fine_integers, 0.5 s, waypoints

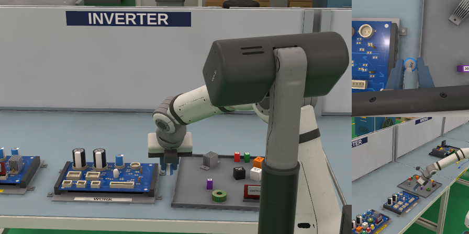R 579 303 874, 52 3 -86, 5 -100 0, 20. Camera -789 309 1578, 92 -2 -38, -2 -100 0
57885,30252,87368,-30120,-672,-8384,2032

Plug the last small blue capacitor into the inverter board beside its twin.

60669,33346,88092,-27310,-9001,-7535,34
